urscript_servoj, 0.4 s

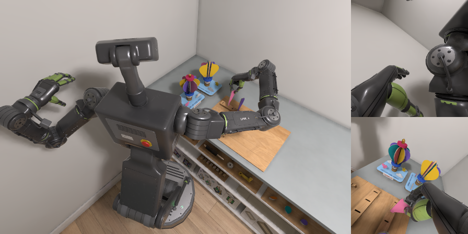R joints 63 58 -50 74 108 -87 -50, 492 -335 127, -17 9 -98, 41 91 1, 1, tips 15 38 124, 24 54 125, 7 54 126, -10 40 66, -21 39 59. L joints 139 138 -10 131 148 -110 7, 10 342 374, 69 14 -71, -73 17 -66, 96, tips 15 12 123, 21 -106 124, 4 -106 125, -13 -107 122, -28 -104 102. Torso joints 440. Base. Camera -345 -292 879, 57 23 -79, 33 -94 -4
servoj([1.0930, 1.0071, -0.8741, 1.2833, 1.8814, -1.5177, -0.8773]) # right
rq_move(253) # right
set_thumb([0.015, 0.038, 0.124]) # right
set_index([0.024, 0.054, 0.125]) # right
set_middle([0.007, 0.054, 0.126]) # right
set_ring([-0.010, 0.040, 0.066]) # right
set_little([-0.021, 0.039, 0.059]) # right
servoj([2.4209, 2.4125, -0.1800, 2.2777, 2.5788, -1.9188, 0.1299]) # left
rq_move(0) # left
set_thumb([0.015, 0.012, 0.123]) # left
set_index([0.021, -0.106, 0.124]) # left
set_middle([0.004, -0.106, 0.125]) # left
set_ring([-0.013, -0.107, 0.122]) # left
set_little([-0.028, -0.104, 0.102]) # left
set_torso([0.440])
set_base([0.000, 0.000, 0.0000])

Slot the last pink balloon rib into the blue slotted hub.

servoj([1.2066, 1.0389, -0.8912, 1.3544, 1.8810, -1.4995, -0.6714]) # right
rq_move(255) # right
set_thumb([0.015, 0.041, 0.123]) # right
set_index([0.023, 0.053, 0.125]) # right
set_middle([0.007, 0.053, 0.125]) # right
set_ring([-0.010, 0.040, 0.063]) # right
set_little([-0.021, 0.039, 0.057]) # right
servoj([2.4144, 2.4111, -0.1773, 2.2759, 2.5779, -1.9157, 0.1311]) # left
set_torso([0.438])
set_base([0.000, 0.000, 0.0002])
